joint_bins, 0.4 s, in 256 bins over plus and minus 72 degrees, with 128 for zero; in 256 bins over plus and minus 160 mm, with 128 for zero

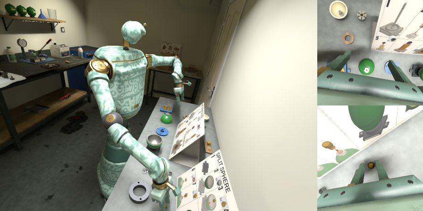R joints 56 29 -50 35 -142 65 -18, 618 -401 28, 34 -1 -94, -1 -100 1, 32. L joints 97 68 -106 135 -144 90 51, 385 280 223, 34 4 -94, 11 -99 0, 110. Torso joints 468. Base. Camera 688 -801 733, -37 80 -47, 87 48 14

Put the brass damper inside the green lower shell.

128 127 128 126 128 127 127 0 128 128 128 128 128 128 128 255 128 128 128 128
